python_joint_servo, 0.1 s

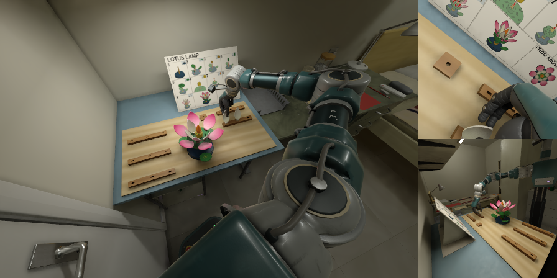R joints 78 78 -94 90 76 -62 36, 485 -451 83, -34 10 -93, 88 -32 -35, 19, tips 15 30 125, 24 64 125, 7 64 125, -10 40 66, -21 39 60. Torso joints 733. Base. Head -37 55. Camera 110 -50 623, 45 -34 -82, -61 -79 0
arm.servo_j([1.367, 1.360, -1.646, 1.574, 1.327, -1.075, 0.632])
arm.gripper.move(0.019)
arm.move_thumb(0.015, 0.030, 0.125)
arm.move_index(0.024, 0.064, 0.125)
arm.move_middle(0.007, 0.064, 0.125)
arm.move_ring(-0.010, 0.040, 0.066)
arm.move_little(-0.021, 0.039, 0.060)
torso.move(0.733)
base.move(0.000, 0.000, 0.000)
head.move(-0.653, 0.963)

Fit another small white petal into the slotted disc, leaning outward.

arm.servo_j([1.362, 1.361, -1.648, 1.573, 1.326, -1.067, 0.632])
arm.gripper.move(0.020)
arm.move_little(-0.021, 0.039, 0.059)
head.move(-0.650, 0.962)
